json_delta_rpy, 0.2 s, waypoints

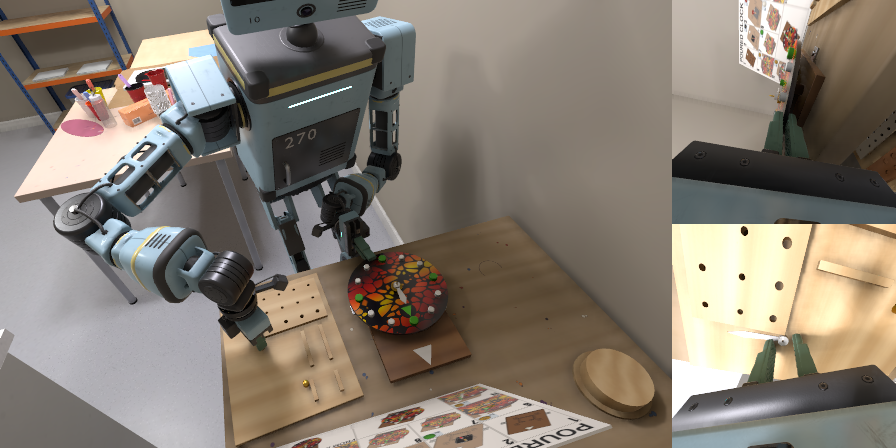R 451 -364 22, 0 0 -100, 97 23 0, 25. L 414 -47 34, 100 -8 0, 0 -1 -100, 6. Base. Camera 873 -361 685, -65 33 -69, 51 85 -8

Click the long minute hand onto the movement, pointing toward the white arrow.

{"right": {"position": {"x": -0.2, "y": 0.4, "z": 0.4}, "grip": 0.00}, "left": {"position": {"x": -1.0, "y": -0.6, "z": -0.2}, "rotation": {"roll": -0.3, "pitch": 0.2, "yaw": 0.4}, "grip": 0.00}, "base": {"forward": -0.1, "left": 0.0, "turn_left": 0.0}}
